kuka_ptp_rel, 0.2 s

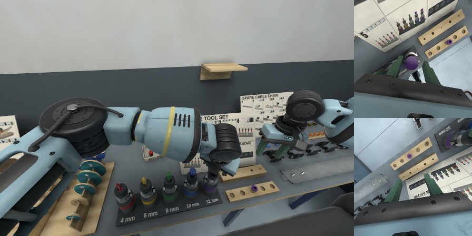R joints 117 85 -102 124 95 -94 58, 325 -409 235, 0 1 -100, 33 94 1, 58. L joints 108 -15 -100 90 82 -70 62, 330 -206 192, 23 -21 -95, -72 -70 -2, 52. Torso joints 513. Base. Head -10 36. Camera 105 -16 604, 80 -15 -58, -18 -98 0

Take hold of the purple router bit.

L: PTP_REL {A1 -1.09, A2 -0.25, A3 -1.01, A4 -0.20, A5 -1.11, A6 0.69, A7 0.37}
